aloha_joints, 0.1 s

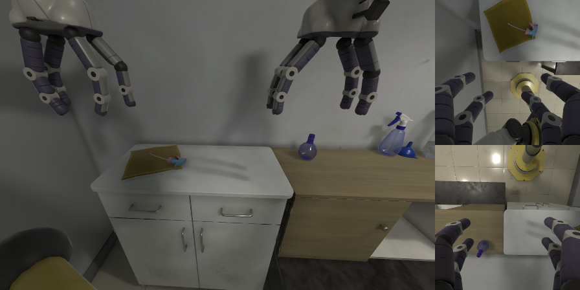R joints 147 -1 -125 56 -28 99 109, 677 -1 334, 1 1 -100, -43 90 0, 191, tips 29 -109 235, 29 108 235, -29 108 235, -29 -108 235. L joints 15 137 17 103 -36 104 -45, 396 549 343, 0 0 -100, 39 -92 0, 169, tips 30 99 235, 29 -96 235, -29 -53 243, -29 53 243. Torso joints 402. Camera 164 41 431, 80 40 -45, 45 -89 0
[0.263, 2.391, 0.298, 1.795, -0.624, 1.823, -0.788, 0.84, 0.030, 0.099, 0.235, 0.029, -0.096, 0.235, -0.029, -0.053, 0.243, -0.029, 0.053, 0.243, 2.558, -0.024, -2.185, 0.982, -0.484, 1.728, 1.902, 0.95, 0.029, -0.109, 0.235, 0.029, 0.108, 0.235, -0.029, 0.108, 0.235, -0.029, -0.108, 0.235, 0.402]

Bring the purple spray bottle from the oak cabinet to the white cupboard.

[0.235, 2.374, 0.321, 1.800, -0.640, 1.812, -0.842, 0.77, 0.030, 0.089, 0.235, 0.029, -0.091, 0.235, -0.029, -0.047, 0.242, -0.029, 0.047, 0.242, 2.555, 0.031, -2.152, 1.055, -0.531, 1.653, 1.779, 0.88, 0.029, -0.101, 0.234, 0.029, 0.098, 0.234, -0.029, 0.098, 0.234, -0.029, -0.099, 0.234, 0.402]
